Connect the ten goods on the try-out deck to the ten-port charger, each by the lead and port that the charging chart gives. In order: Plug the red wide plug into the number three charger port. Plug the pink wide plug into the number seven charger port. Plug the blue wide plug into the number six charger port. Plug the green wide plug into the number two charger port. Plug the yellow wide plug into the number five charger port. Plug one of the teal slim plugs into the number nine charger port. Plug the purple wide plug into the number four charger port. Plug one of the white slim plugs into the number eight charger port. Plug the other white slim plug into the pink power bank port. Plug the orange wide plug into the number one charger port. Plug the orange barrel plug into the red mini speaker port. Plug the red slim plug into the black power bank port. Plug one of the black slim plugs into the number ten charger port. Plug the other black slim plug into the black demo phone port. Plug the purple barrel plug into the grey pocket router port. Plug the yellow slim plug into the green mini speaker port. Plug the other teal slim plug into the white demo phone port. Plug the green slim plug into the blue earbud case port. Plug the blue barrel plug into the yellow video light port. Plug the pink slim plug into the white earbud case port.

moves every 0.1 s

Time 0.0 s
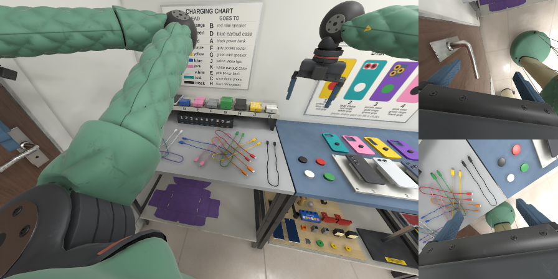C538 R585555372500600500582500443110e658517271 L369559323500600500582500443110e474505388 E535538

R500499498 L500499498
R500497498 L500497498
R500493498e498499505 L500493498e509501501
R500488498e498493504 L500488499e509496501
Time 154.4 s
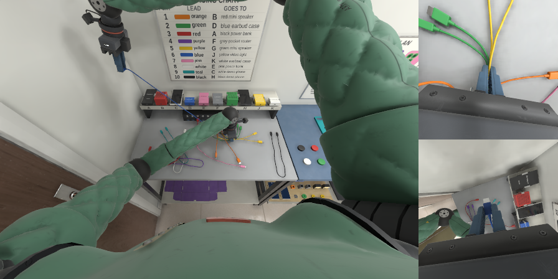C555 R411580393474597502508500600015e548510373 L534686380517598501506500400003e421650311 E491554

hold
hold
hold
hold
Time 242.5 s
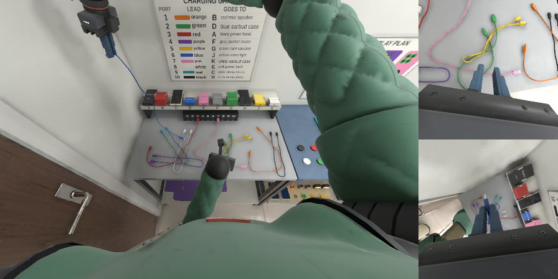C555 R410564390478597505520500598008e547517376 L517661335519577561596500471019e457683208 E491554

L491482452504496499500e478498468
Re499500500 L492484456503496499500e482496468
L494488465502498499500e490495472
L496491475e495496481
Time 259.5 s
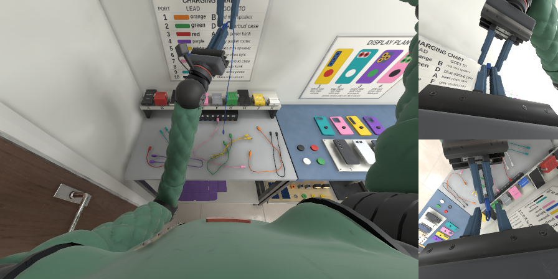C555 R511541383499600500413500549029e630515354 L510542380544453577576473441008e450672278 E491554

L499498499477524459500e499499503
L499498498477525459500e498498503
L499499498477525460500e498499503
L499499498476525459500e498499503
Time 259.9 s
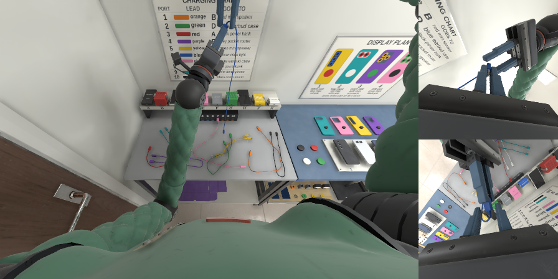C555 R511541383499600500413500549029e630515354 L510542380543454577520421442008e450672278 E491554

L499498498477525459500e498498503
R499499498500500500471 L499498498482519468500e497498503
R499499498 L499499499491509485500
hold
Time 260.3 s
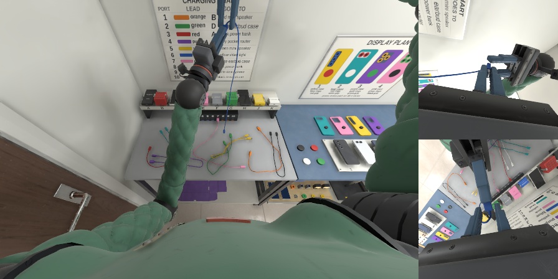C555 R511541383499600500413499549017e630515354 L510542380544454577477411460008e450672278 E491554

L499498498500500499500
hold
hold
hold
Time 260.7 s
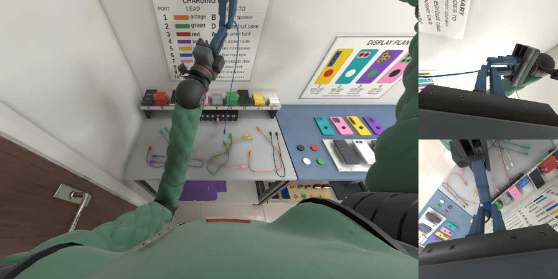C555 R511541383499600500413500549015e630515354 L510542380544454577477411460008e450672278 E491554

hold
L498498499500500500513
hold
hold
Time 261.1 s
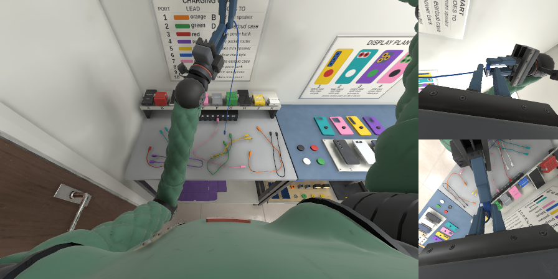C555 R511541383499600500413500549015e630515354 L510542380544454577477411460021e450672279 E491554

hold
L499499497
L497502493
L493506487
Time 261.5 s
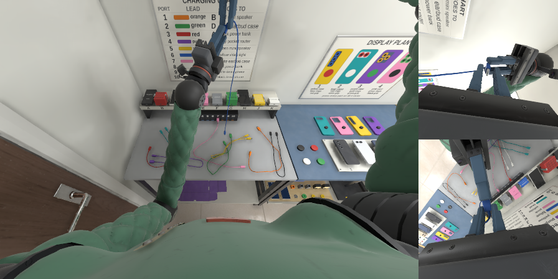C555 R512541383499600500413500549015e630515354 L509543378544454577477411460021e450673277 E491554

L487511478
L484513472e481512474
L488510479e485508481
L495503491e493502494
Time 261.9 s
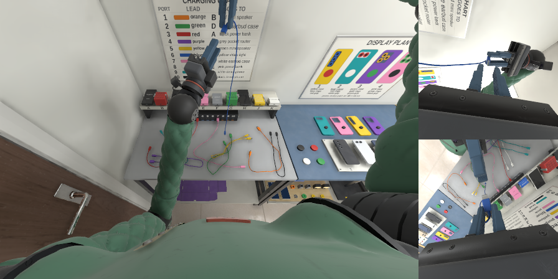C555 R511541383499600500413500549015e630515354 L504548370544454577477411460021e444677268 E491554

Le498499502
L500499500
hold
hold
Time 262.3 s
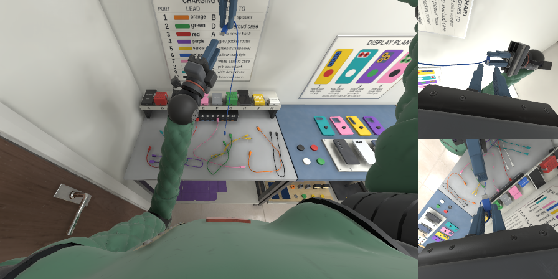C555 R512541383499600500413500549015e630516354 L504548370544454577477411460021e444677267 E491554

R497497497
R497497497
hold
hold
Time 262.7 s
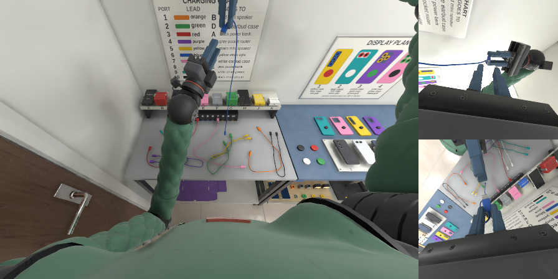C555 R511541383499600500413500549015e630515354 L504548370544454577477411460021e444677268 E491554

R499499498
hold
L501506503500496502500
L504522511500489508500
L508537516499484515500
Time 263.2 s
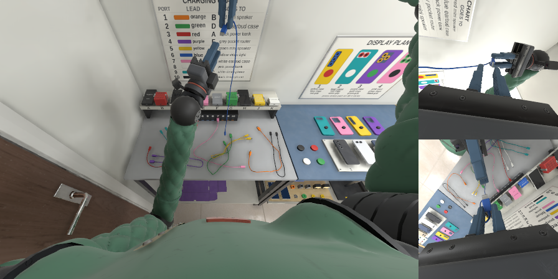C555 R511541382499600500413500549015e630515354 L505552373540456581485410459021e448678264 E491554

L510546517497482519500e516505478
L510551514494481522500e510505480
L509557511492481525500e510504479
L508561506489482528500e509504479
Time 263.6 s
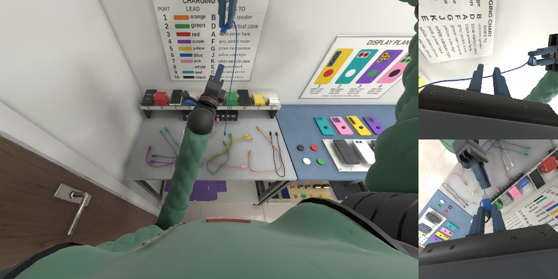C555 R511541383499600500413500549015e629515354 L509574380528474592525409467021e453680254 E491554

L507565499485484530500e506503480
L505567492481487531500e499503484
L502567484479491530500e494503489
L501568474475495530500e492503490
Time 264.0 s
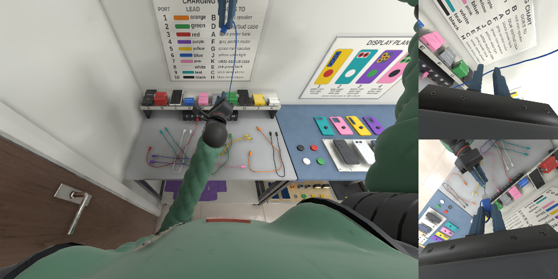C555 R511541383499600500413500549015e629515355 L512603377513508599567426497021e452682244 E491554

L501563466473500528500e492502492
L502560457472504527500e491501492
L504556449472509525500e491502491
L505549443473514522500e491502491
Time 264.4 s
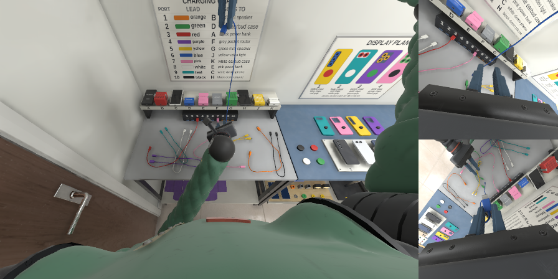C555 R511541383499600500413500549015e629515355 L513630360506549587591461515021e447683238 E491554

L507540441476517519500e490502492
L509535439479520517500e486501491
L511528443485521515500e481501492
L512525450492521513500
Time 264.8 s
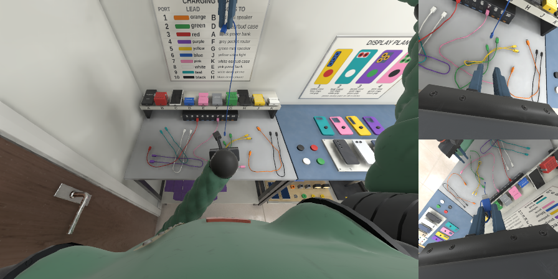C555 R511541383499600500413500549015e629515355 L517645335511574566599488497021e440684233 E491554

L513523460500520510500
L512518472504516506500
L507510486
L502502496501503500500
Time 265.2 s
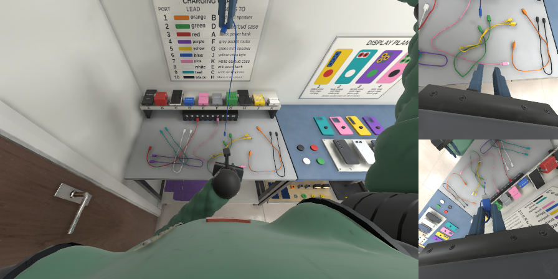C555 R511541383499600500413500549015e630515355 L522653324517574565597500476021e429684228 E491554

hold
hold
hold
hold
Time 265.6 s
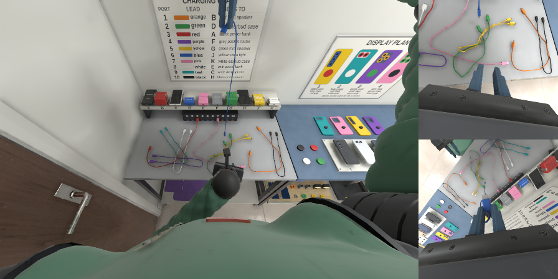C555 R511541383499600500413500549015e629516355 L522653324517574565597499475021e428684228 E491554

L499498499
hold
hold
L500499499
hold
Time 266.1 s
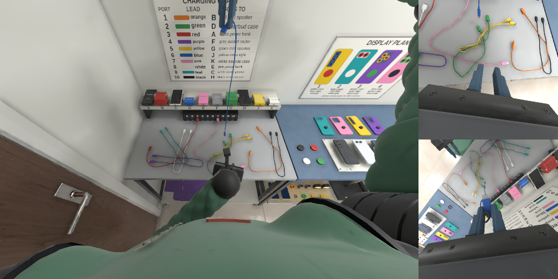C555 R511541383499600500413500549015e630515355 L522653324518574565597499475021e428684228 E491554

R498498498
R492498495500503500500
R484497490500508500500
R478497487499520500500
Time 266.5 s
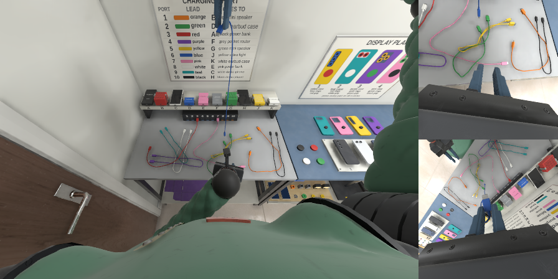C555 R507540381499600499418500557015e627515356 L522653324518574565597499475021e428684228 E491554

R476497486499532501500e486489505
R477497486498536502500e489487502
R478496486498538503500e490487501
R475497484499538503500e486487503
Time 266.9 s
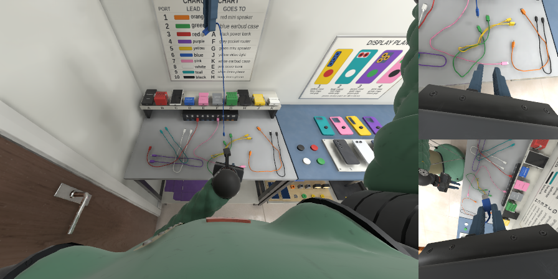C555 R498540375496600498459500591015e622508357 L522653324518574565597499475021e429684229 E491554

R468497481499539502500e480483505
R462497478500539502500
R459497477500539502500
R460497477500539503500e472479504
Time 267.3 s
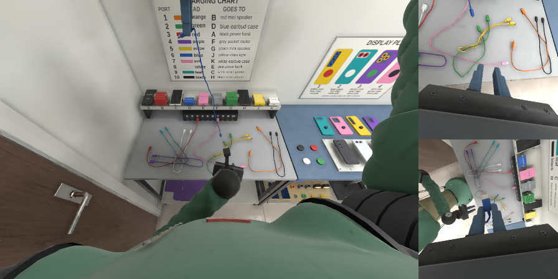C555 R482539367493600502516500599015e612499359 L522653324518574565597499475021e429684228 E491554

R463498478500539503500e473476501
R467497479501538503500
R467497480501539502500
R466497480502539502500e465472497
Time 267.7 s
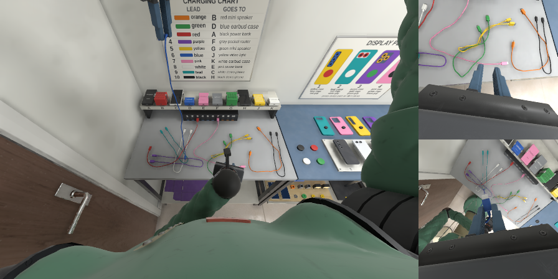C555 R468539358492599507567500575015e599487358 L523653324518574565597499475021e429684229 E491554

R465498480502538502500e463469494
R464497480502538502500e460469492
R464497479502538502500e456469491
R462497478502537501500e451469489
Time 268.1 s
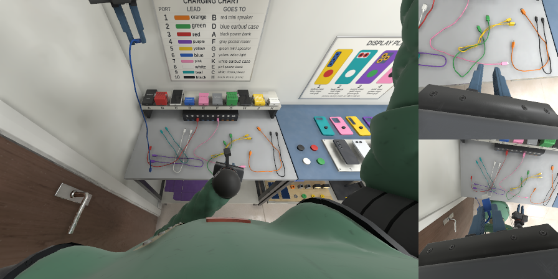C555 R454539350496599514596500527015e582473354 L523653324518574565597499475021e429684229 E491554

R462497477502532501500
R464498479502522500500
R468497481501511500500
R473498484
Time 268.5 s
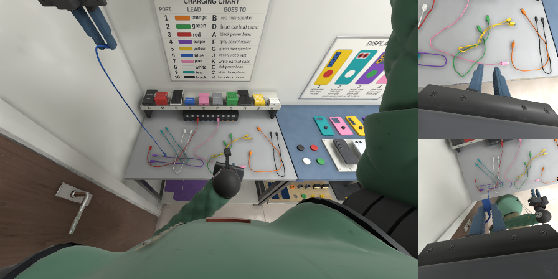C555 R439538342501599517600499500015e563463350 L523653324518574565597499475021e430684229 E491554

R478498486e476498499
R480499487e478498498
R480498487
R482499488
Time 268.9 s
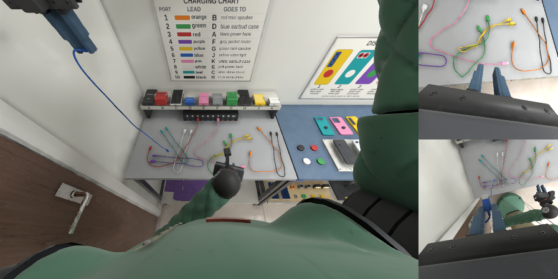C555 R430538337500599516600500500015e553461348 L523653324518574565597499475021e430684229 E491554

R485499490
R492499494
hold
hold
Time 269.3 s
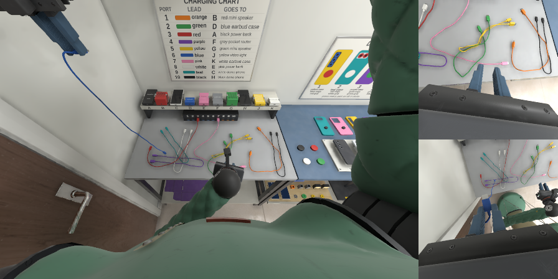C555 R427538335500599516600500500015e549461347 L523653324518574565597499475021e430684229 E491554

hold
hold
hold
hold
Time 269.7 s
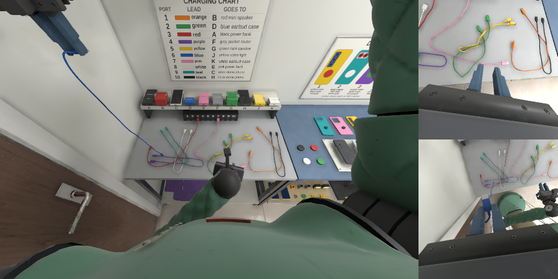C555 R427538335500599516600500500015e548461347 L523653324518574565597499475021e430684229 E491554

R503499499
hold
hold
hold
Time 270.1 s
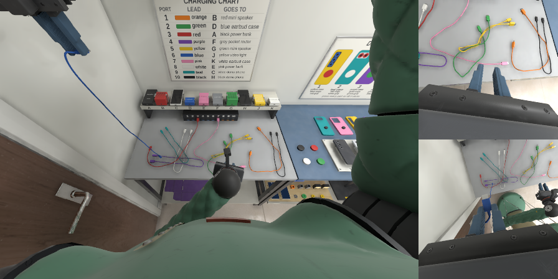C555 R428538336500599516600500500015e549461347 L523653324518574565597499475021e430684229 E491554

hold
hold
hold
hold
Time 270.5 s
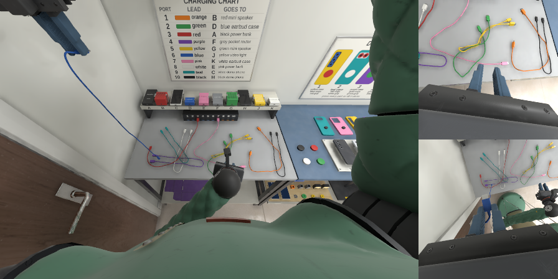C555 R428538335500599516600500500015e549461347 L523653324518574565597499475021e430684229 E491554

hold
hold
hold
hold
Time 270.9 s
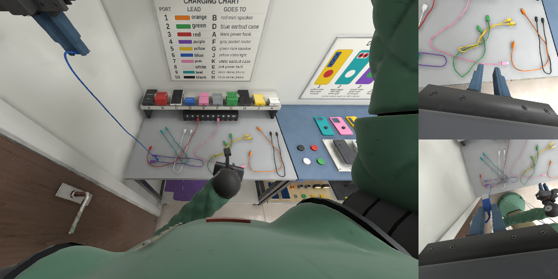C555 R428538335500599516600500500015e549461347 L523653324518574565597499475021e430684229 E491554

hold
hold
hold
hold
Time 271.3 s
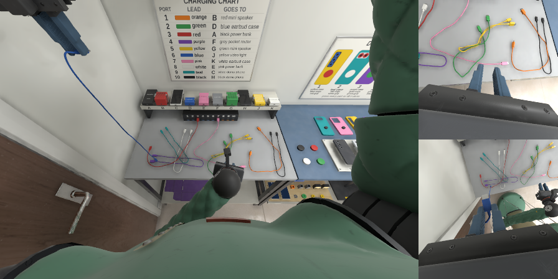C555 R428538335500599516600500500015e549461347 L523653324518574565597499475021e430684229 E491554

hold
hold
hold
hold
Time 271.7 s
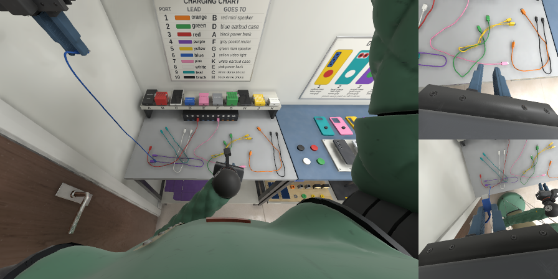C555 R428538335500599516600500500015e549461347 L523653324518574565597499475021e430684229 E491554

hold
hold
hold
hold
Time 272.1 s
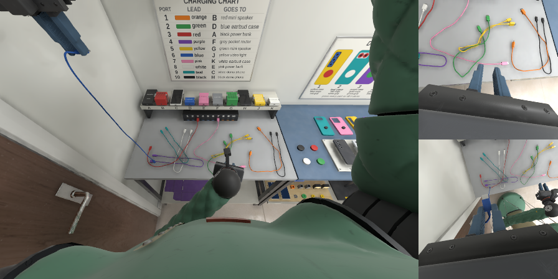C555 R428538335500599516600500500015e549461347 L523653324518574565597499475021e430684229 E491554

hold
hold
hold
hold
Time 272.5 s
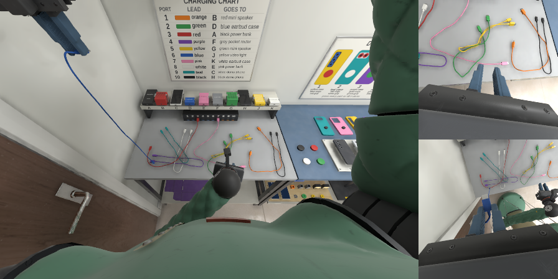C555 R428538335500599516600500500015e549461347 L523653324518574565597499475021e430684229 E491554

hold
hold
hold
hold
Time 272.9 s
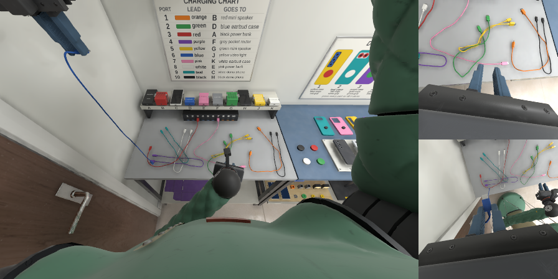C555 R428538335500599516600500500015e549461347 L523653324518574565597499475021e430684229 E491554

hold
hold
hold
hold
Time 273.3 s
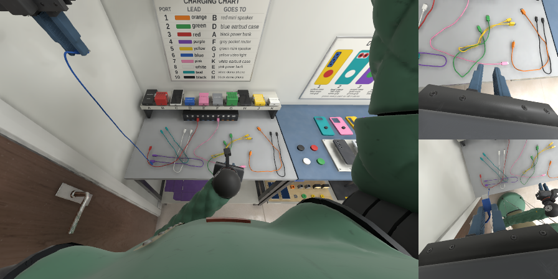C555 R428538335500599516600500500015e549461347 L523653324518574565597499475021e430684229 E491554

hold
hold
hold
hold
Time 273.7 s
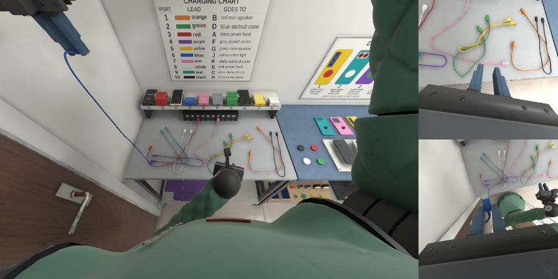C555 R428538335500599516600500500015e549461347 L523653324518574565597499475021e430684229 E491554

hold
hold
hold
hold
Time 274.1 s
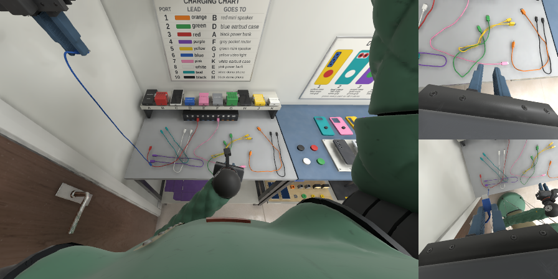C555 R428538335500599516600500500015e549461347 L523653324518574565597499475021e430684229 E491554

hold
hold
hold
hold
hold
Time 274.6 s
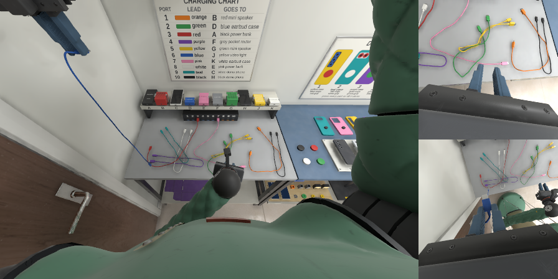C555 R428538335500599516600500500015e549461347 L523653324518574565597499475021e430684229 E491554

hold
hold
hold
hold
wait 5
